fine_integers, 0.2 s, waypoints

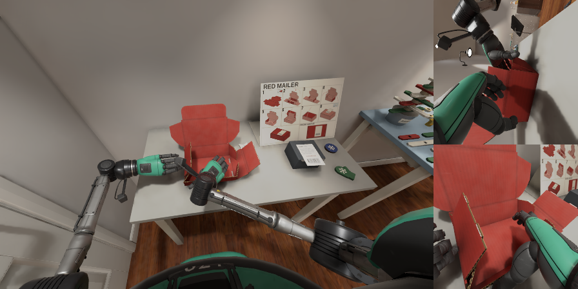R 441 -11 48, 37 29 -88, 68 -73 5, 96, tips 15 -36 106, 21 130 107, 2 129 109, -13 131 104, -31 125 83. L 481 113 65, 56 -58 -59, 43 81 -40, 54, tips 15 -16 124, 17 -92 125, 4 -78 125, -12 -78 121, -27 -80 109. Base. Head -8 46. Camera 95 -10 608, 66 -10 -75, -14 -99 1
44121,-1115,4823,-27198,-10807,-7015,9600,1513,-3613,10644,2067,12961,10695,199,12915,10886,-1252,13130,10443,-3072,12520,8315,48113,11262,6485,3342,22809,-7143,5352,1523,-1617,12406,1686,-9157,12468,392,-7782,12546,-1222,-7839,12145,-2738,-8050,10914,0,0,0,-1397,8023

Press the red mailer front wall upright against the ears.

44317,-1177,4700,-27187,-10786,-6976,9600,1524,-3634,10626,2065,13011,10612,314,13051,10810,-1228,13110,10456,-2975,12531,8299,49238,11083,4342,2966,22261,-5304,4634,1533,-1603,12406,2194,-7607,12510,411,-7753,12470,-1224,-7824,12142,-2723,-8107,10962,-19,11,0,-1395,8022
